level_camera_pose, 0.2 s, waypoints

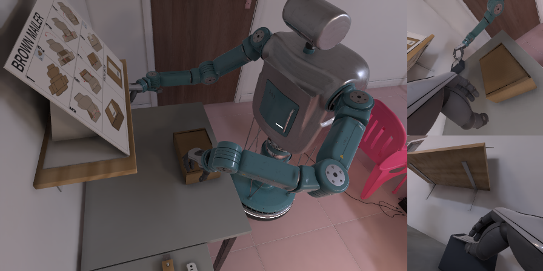R -311 739 829, -36 54 -76, -61 -75 -25, 15, tips 15 32 124, 21 62 125, 4 61 125. L 34 683 456, -8 100 -6, 63 0 -78, 40, tips 15 -19 124, 21 -74 125, 4 -75 125. Base. Camera 822, 6 73 68, 100 -9 0
R422685457464554424439425475015t500500500i500500500m500500500 L508671364492600494563500422040t500500500i500500500m500500500 B500500500

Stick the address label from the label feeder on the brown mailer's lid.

R423684458464555424439425475008t500503500i500496500m500496500 L508671364492600494563500422041t500501500i500501500
